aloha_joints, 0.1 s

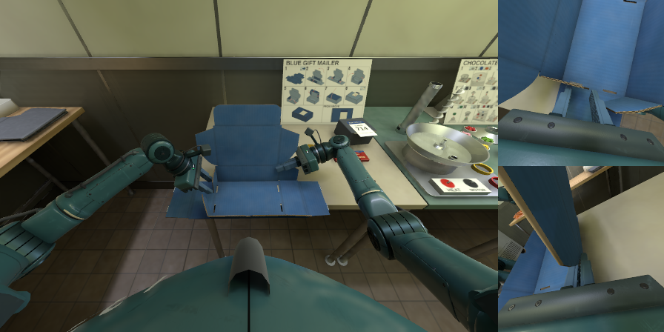R joints 42 15 -16 52 89 -93 104, 546 -107 59, -9 92 -39, 98 1 -22, 2. L joints 41 40 -48 104 66 -78 137, 474 132 53, 17 -41 -89, -98 -5 -17, 34. Torso joints 405. Base. Head 0 46. Camera 109 0 515, 70 0 -72, 0 -100 0
[0.716, 0.705, -0.830, 1.815, 1.157, -1.358, 2.383, 0.31, 0.735, 0.265, -0.280, 0.906, 1.556, -1.630, 1.812, 0.02, 0.405, 0.000, 0.000, 0.000, -0.001, 0.798]

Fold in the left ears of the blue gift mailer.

[0.739, 0.635, -0.857, 1.790, 1.116, -1.370, 2.421, 0.31, 0.732, 0.265, -0.284, 0.904, 1.547, -1.622, 1.806, 0.00, 0.405, 0.000, 0.000, 0.000, -0.001, 0.797]
